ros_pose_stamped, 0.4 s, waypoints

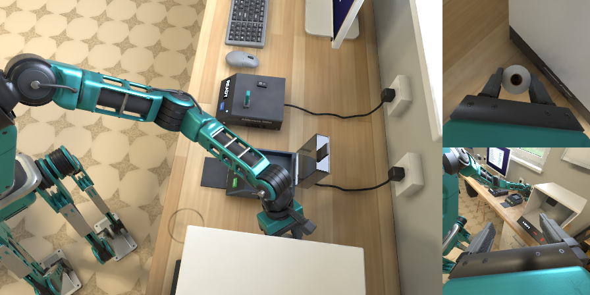R 341 -104 370, 5 95 -29, 91 8 41, 94. L 570 499 52, 49 -7 -87, -14 -99 -1, 54. Camera 632 230 954, -36 30 -88, 61 79 2
right_pose: {position: {x: 0.3407, y: -0.1043, z: 0.3704}, orientation: {x: -0.447, y: -0.669, z: -0.512, w: 0.303}}
right_gripper: {position: 0.0940}
left_pose: {position: {x: 0.5701, y: 0.4992, z: 0.0519}, orientation: {x: 0.964, y: -0.068, z: 0.258, w: 0.015}}
left_gripper: {position: 0.0543}

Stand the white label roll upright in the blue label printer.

right_pose: {position: {x: 0.3405, y: -0.1045, z: 0.3705}, orientation: {x: -0.447, y: -0.669, z: -0.512, w: 0.303}}
left_pose: {position: {x: 0.5500, y: 0.5145, z: 0.1246}, orientation: {x: 0.956, y: 0.134, z: 0.258, w: -0.038}}
left_gripper: {position: 0.0470}
